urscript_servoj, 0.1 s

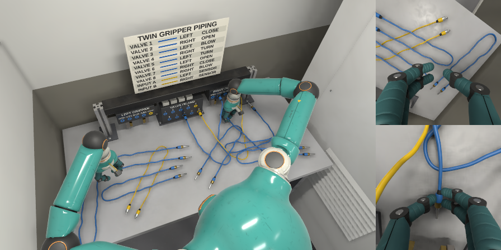R joints 107 105 -102 106 100 -67 -59, 423 -473 18, 0 0 -100, 18 98 0, 6, tips 0 -12 145, 12 12 146, -12 12 146. L joints 117 66 -68 99 105 -101 -29, 503 175 201, 0 0 -100, -1 100 0, 15, tips 0 17 146, 12 -16 146, -12 -15 147. Torso joints 406. Base. Camera 18 294 1128, 39 -43 -82, -72 -69 2
servoj([1.8697, 1.8372, -1.7879, 1.8499, 1.7520, -1.1649, -1.0349]) # right
rq_move(242) # right
set_thumb([0.000, -0.012, 0.145]) # right
set_index([0.012, 0.012, 0.146]) # right
set_middle([-0.012, 0.012, 0.146]) # right
servoj([2.0338, 1.1505, -1.1807, 1.7199, 1.8280, -1.7594, -0.4999]) # left
rq_move(224) # left
set_thumb([0.000, 0.017, 0.146]) # left
set_index([0.012, -0.016, 0.146]) # left
set_middle([-0.012, -0.015, 0.147]) # left
set_torso([0.406])
set_base([0.000, 0.000, 0.0000])

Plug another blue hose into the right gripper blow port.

servoj([1.8664, 1.8324, -1.7910, 1.8499, 1.7516, -1.1665, -1.0324]) # right
rq_move(255) # right
set_thumb([0.000, -0.004, 0.142]) # right
set_index([0.012, 0.008, 0.144]) # right
set_middle([-0.012, 0.006, 0.144]) # right
servoj([2.0351, 1.1497, -1.1806, 1.7186, 1.8281, -1.7602, -0.4999]) # left
set_thumb([0.000, 0.017, 0.145]) # left
set_index([0.012, -0.016, 0.147]) # left
set_middle([-0.012, -0.016, 0.146]) # left
